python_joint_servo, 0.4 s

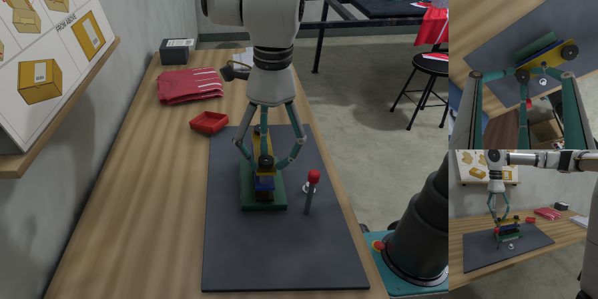R joints 97 20 -94 87 -86 88 41, 522 38 142, 0 0 -100, -90 -44 0, 40, tips 0 -26 199, 23 13 199, -23 13 199. Torso joints 315. Camera 625 473 542, -4 -77 -64, -100 8 -4
arm.servo_j([1.700, 0.343, -1.632, 1.518, -1.508, 1.533, 0.721])
arm.gripper.move(0.040)
arm.move_thumb(0.000, -0.026, 0.199)
arm.move_index(0.023, 0.013, 0.199)
arm.move_middle(-0.023, 0.013, 0.199)
torso.move(0.315)

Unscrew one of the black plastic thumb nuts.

arm.servo_j([1.723, 0.342, -1.662, 1.523, -1.491, 1.509, 1.881])
arm.move_thumb(0.000, -0.025, 0.199)
